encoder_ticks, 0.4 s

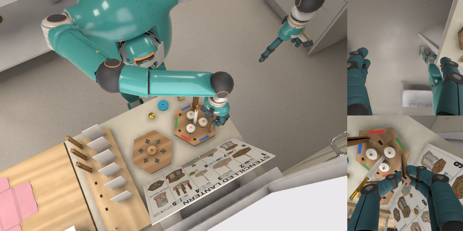R joints 119 14 -92 57 -68 81 -144, 505 110 1020, 7 -1 -100, 88 47 6, 1, tips 0 -10 145, 12 9 146, -12 8 147. L joints 90 96 -63 97 -74 101 -65, 416 433 1107, 0 0 -100, 0 -100 0, 126, tips 0 75 145, 12 -74 147, -12 -74 147. Torso joints 476. Base. Camera 733 -149 1885, -33 15 -93, 47 88 -3
3400,2207,998,2694,1272,2970,413,1,0,-10,145,12,9,146,-12,8,147,3073,3136,1331,3152,1210,3202,1309,126,0,75,145,12,-74,147,-12,-74,147,476,0,0,2048

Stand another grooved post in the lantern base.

3393,2210,991,2711,1262,2953,428,0,0,4,138,12,-1,141,-12,-5,141,3073,3136,1331,3152,1210,3202,1309,126,0,75,145,12,-74,147,-12,-74,147,476,0,0,2048
